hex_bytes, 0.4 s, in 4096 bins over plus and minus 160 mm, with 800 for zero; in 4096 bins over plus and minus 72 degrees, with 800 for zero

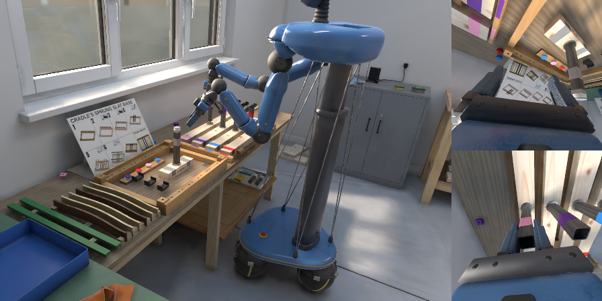R -44 606 2042, 0 100 0, 93 0 -36, 30. L -132 589 1631, -58 82 3, -5 0 -100, 94. Base. Camera 790, 3 41 91, 100 -7 0

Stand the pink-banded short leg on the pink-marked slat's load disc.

7FE7F784C800800800FFF800800800800800800000800800800
